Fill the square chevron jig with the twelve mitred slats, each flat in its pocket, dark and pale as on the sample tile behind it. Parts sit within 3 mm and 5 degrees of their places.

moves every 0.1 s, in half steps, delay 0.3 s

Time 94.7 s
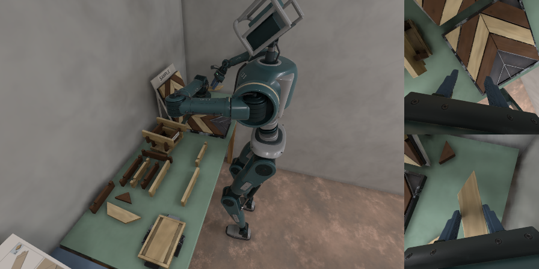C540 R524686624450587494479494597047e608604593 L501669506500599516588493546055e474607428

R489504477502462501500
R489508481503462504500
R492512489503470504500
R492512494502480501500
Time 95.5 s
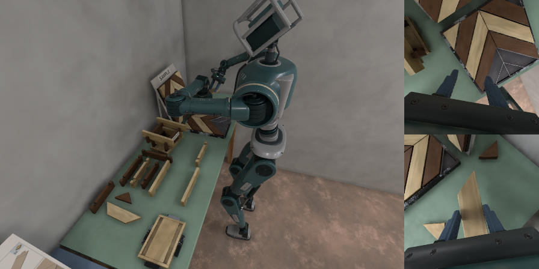C540 R522688615456586475436490576047e602606595 L501669506500599516589493546055e474607428

hold
B500502499
B499505498
B499509496
B498513494
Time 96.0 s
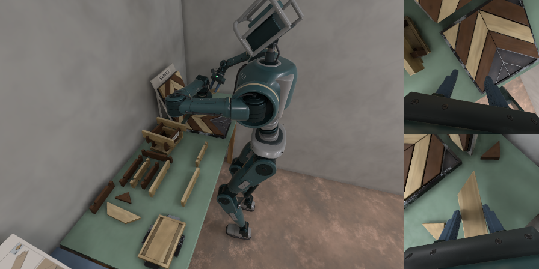C540 R522688615456586474435490576047e602606594 L501669506500599516589493546055e474607428

B498517493
B497521492
B497524490
B497526488
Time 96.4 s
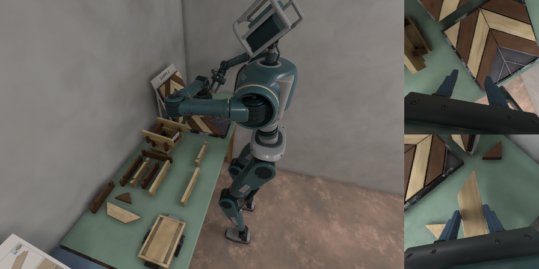C540 R523688612456586475436490577047e603606589 L501669503500599516589493545055e473607424

B497529487
B496531487
B496534486
B496536485
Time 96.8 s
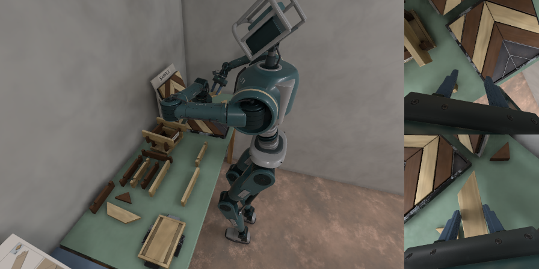C540 R526688603455586476439490578047e605606577 L500669495501599516590493542055e469607417

B496538483
B496538483
B495539483
B495539483
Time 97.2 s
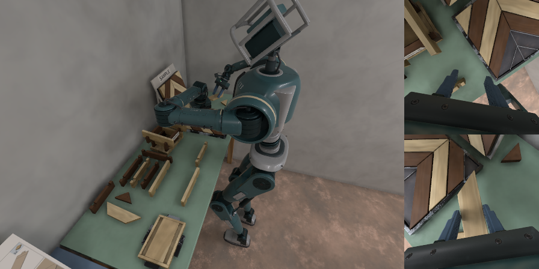C540 R529688591454586478442490581047e607606561 L498669484501599516592493538055e464607407

B495540483
B496540483
B496539483
B496538484
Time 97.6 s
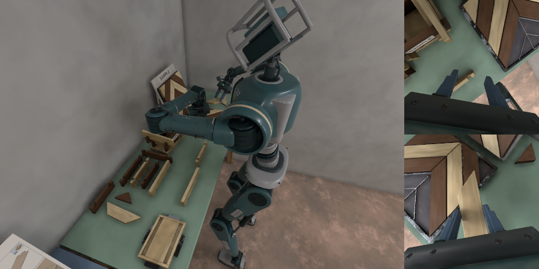C540 R532688577453586481447490584047e608606543 L496668472502599516594493533055e458607397

B495536484
B496534485
B496532486
B497530487
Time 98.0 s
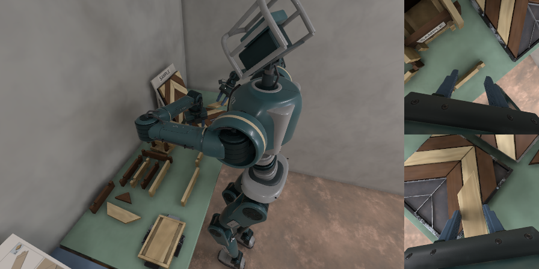C540 R534688563452586483451490586047e608606526 L493669460503599516596493529055e451607387

B497528488
B497524490
B497521491
B498518492
